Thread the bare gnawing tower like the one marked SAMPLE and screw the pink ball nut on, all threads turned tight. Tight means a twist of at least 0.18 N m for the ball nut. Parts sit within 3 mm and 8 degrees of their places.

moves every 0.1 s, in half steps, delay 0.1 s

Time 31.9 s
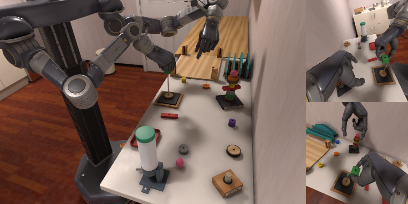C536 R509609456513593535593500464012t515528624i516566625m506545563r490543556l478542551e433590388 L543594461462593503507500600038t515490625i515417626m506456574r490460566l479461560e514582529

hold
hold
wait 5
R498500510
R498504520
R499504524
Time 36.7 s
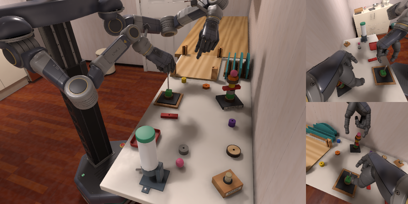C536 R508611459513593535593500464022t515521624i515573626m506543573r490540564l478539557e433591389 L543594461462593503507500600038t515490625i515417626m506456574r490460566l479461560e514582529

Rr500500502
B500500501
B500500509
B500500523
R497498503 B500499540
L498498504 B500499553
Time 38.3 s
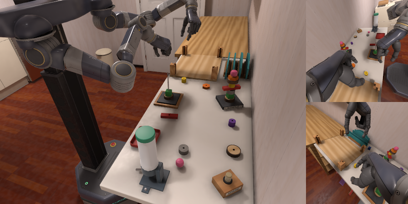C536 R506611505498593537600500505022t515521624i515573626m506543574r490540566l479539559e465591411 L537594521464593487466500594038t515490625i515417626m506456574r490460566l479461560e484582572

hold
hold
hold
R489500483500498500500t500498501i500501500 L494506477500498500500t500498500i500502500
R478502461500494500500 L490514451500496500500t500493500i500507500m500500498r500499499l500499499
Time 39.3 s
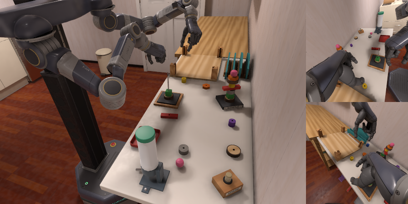C536 R496613485495593537599499516025t515519624i515574626m506544574r490540566l479539559e457597394 L534602497465592485460500592036t515488625i515418626m506457574r490459566l478460560e486588567

R451510413498484501500e429528424 L482534395499490498500e517522465
R451508413498484501500e421526428 L482534395499490498500
R451510413500484500500e412524435 L482532395500490500500
R451510413500484500500e406522440 L482532395500492500500
R453508412498484501500 L485532395500492497500
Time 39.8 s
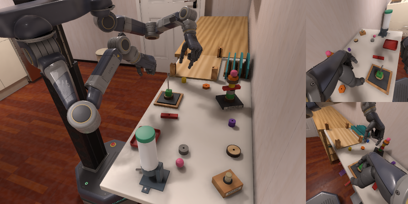C536 R483616461489593536595499530025t515519624i515574626m506544574r490540566l479539559e436605373 L531611468466592482452499588036t515488625i515418626m506456574r490459566l478460560e491594557

R453510412500484503500 L484534396499490498500
R452510415498484501500 L484534396499490498500
R452508415500484500500 L484532396499490498500e523502437
R455508418500484500500 L484534396500490500500e522496432
R465508436498486501500 L485534398500490500500e518498428
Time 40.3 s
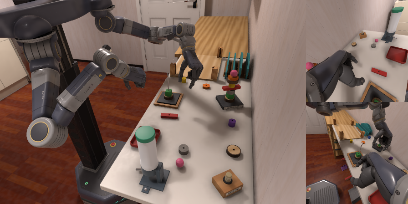C536 R470618438484593534590499544025t515519624i515574626m506544574r490540566l479539559e408611363 L527621439468593479445500583036t515488625i515418626m506456574r490459566l478460560e497596541

R476506455498490501500 L485534398499490498500e514500423
R488502479 L485534398499490498500e510500419
R495500494 L485532398499490498500e506498414
L485532398499490498500e501496411
L485534398500490500500e494494406
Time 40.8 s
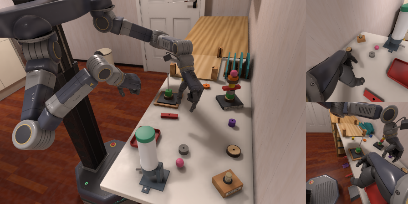C536 R465619429482593533587500549025t515519624i515574626m506544574r490540566l479539559e396612363 L523630410470593477438500578036t515488625i515418626m506456574r490459566l478460560e501595520

L485534398500490500500e486492402
L488532401500490497500e479490400
L491534411500490497500e473490408
L495536429499492498500e470494421
L499528459
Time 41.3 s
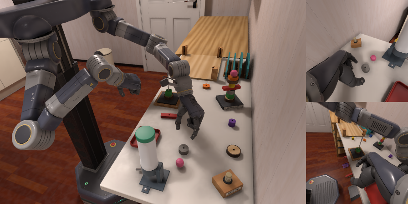C536 R465619429482593533587500549025t515519624i515574626m506544574r490540566l479539559e396612363 L520640383472593475432499573036t515488625i515418626m506456574r490459566l478460560e497593494

L504516486
L504508502
hold
L501498504500498500500
hold
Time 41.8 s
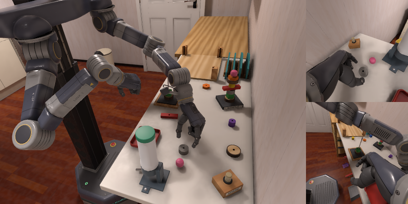C536 R466619429482593533587500549025t515519624i515574626m506544574r490540566l479539559e396612363 L521644379473593474431500572036t515488625i515418626m506456574r490459566l478460560e494593487

hold
hold
hold
R499500506
R501500507 L499496506
hold
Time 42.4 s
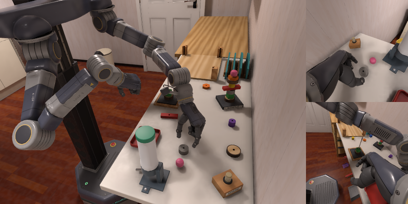C536 R466620429482593533587500549025t515519624i515574626m506544574r490540566l479539559e396612363 L521644379473593474430500572036t515488625i515418626m506456574r490459566l478460560e494593487

hold
hold
L493516498t500494500i500504500
L489532493
L489534493i500505500
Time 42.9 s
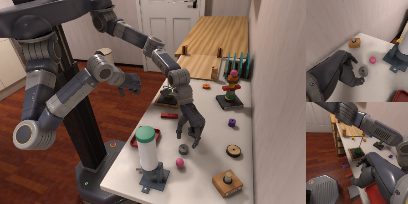C536 R466620430482593533587500549025t515519624i515574626m506544574r490540566l479539559e397612363 L520646379473593474430500572033t515486625i515420626m506456574r490459566l478460560e493594487

L491526495t500496500i500505500
L493518498t500496500i500505500
L493512501t500496500i500506500
L496506501t500496500i500506500
L497502503t500495500i500506500
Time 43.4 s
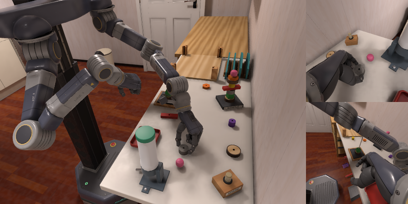C536 R466620430482593533587500549025t515519624i515574626m506544574r490540566l479539559e397612363 L519652377473593474430500572022t515479625i515428626m506457574r490459566l478460560e490596484

L497500503t500495500i500506500
Lt500497499i500504499
L498498501t500492498i501510498m500500498r500500498l501500498
L500492503t501486497i502514496m500500497r500500497
L500478503t501485496i502514496m500500497l501500497
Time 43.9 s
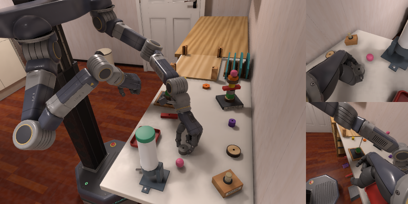C536 R466620430482593533587500549025t515519624i515574626m506544574r490540566l479539559e397612363 L518653377473593474430500572019t515478624i515431626m506456573r490459565l479460559e490597484

L498468504t501484496i502515496m500500497r500500497
L497476503m500500497r500500497l500500498
L497490503m500500497r500500497l500500498
Lm500500497r500500497l500500498
hold
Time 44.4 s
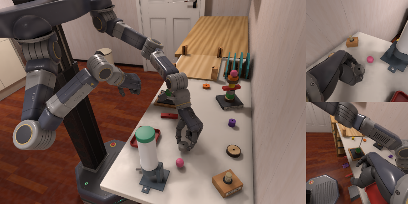C536 R466620430482593533587500549025t515519624i515574626m506544574r490540566l479539559e397612363 L518648377473593474430500572018t515477624i516431625m506456568r490460561l479460555e491595485

Lt501485497m500500497r500499497l500499498
hold
L499490511m500500497l500499498
L498476523500504500500m500499498r499499498l500499498
L498458541500506500500e527492545
L498440559500508500500e534490563
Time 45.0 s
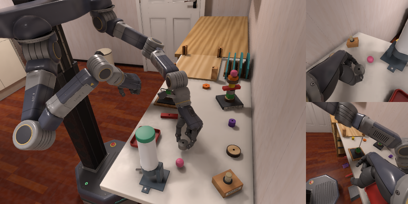C536 R466620429482593533587500549025t515519624i515574626m506544574r490540566l479539559e397612363 L518645380472593475432500573019t515477624i516431625m506456563r490458557l478459552e495594490

L496430571500510500500e532490570
L496426573500512500500e526488569
L495424575500512500500e523486565
L493424573501510502500e519484563
L495424572501510502500e516480557
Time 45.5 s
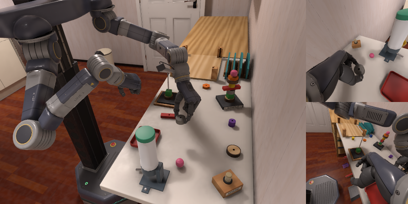C536 R466620430482593533587500549025t515519624i515574626m506544574r490540566l479539559e396612363 L518628396471593477438500578019t515477624i516431625m506455563r490458556l478458551e501592506

L496424573501512502500e512480555
L496434579500512500500e509484560
L495454588498514501500e503496566
L496474595500516503500e495506572
L495488600501516502500
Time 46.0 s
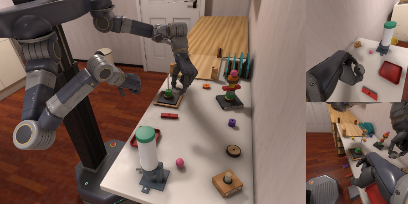C536 R466620430482593533587500549025t515519624i515574626m506544574r490540566l479539559e397612363 L516611417469593480446501584019t515477624i516431625m506455563r490458556l478458551e503588523

L495496603500516500500
L495498603500516500500
L495498603501516502500
L494498602501516502500e470514564
L495500588501514502500e472510554
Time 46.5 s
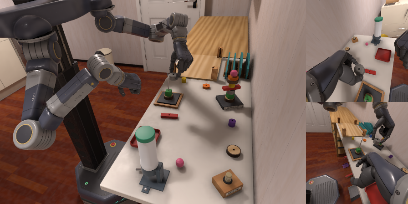C536 R466619430482593533587500549025t515519624i515574626m506544574r490540566l479539559e397612363 L515609445467593484458500591019t515477624i516431625m506455563r490458556l478458551e497594544

L495500566500510500500e478508539
L498498541500506500500
L498498517
hold
hold
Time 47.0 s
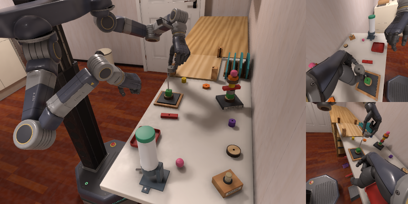C536 R466619430482593533587500549025t515519624i515574626m506544574r490540566l479539559e397612363 L515609460465593487466500594019t515477624i516431625m506455563r490458556l478458551e492596553

hold
hold
hold
L496500498
hold
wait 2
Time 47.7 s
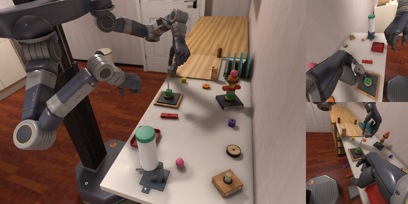C536 R466620430482593533587500549025t515519624i515574626m506544574r490540566l479539559e397612363 L514609460465593487466500594019t515477624i516431625m506455563r490458556l478458551e492596553

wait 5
L485502510
L474504516
L477506514
L486506509
L494506505
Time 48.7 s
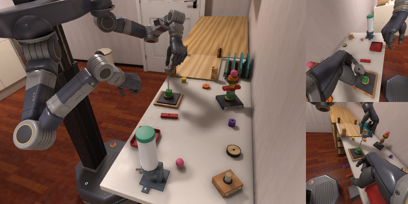C536 R466619430482593533587500549025t515519624i515574626m506544574r490540566l479539559e397612363 L511610462465593487465500594019t515477624i516431625m506455563r490458556l478458551e489598555

L496508501
L497510500
L497508500
L498504501
hold
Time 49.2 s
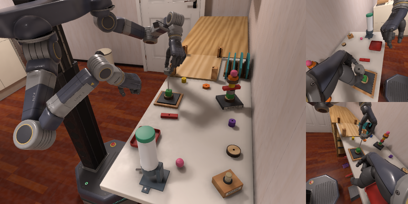C536 R466620430482593533587500549025t515519624i515574626m506544574r490540566l479539559e397612363 L510613462465593487466500594019t515477624i516431625m506455563r490458556l478458551e488600556

hold
hold
L497520500
L497544500t502484496i501515496r500499500
L498564501e476530502
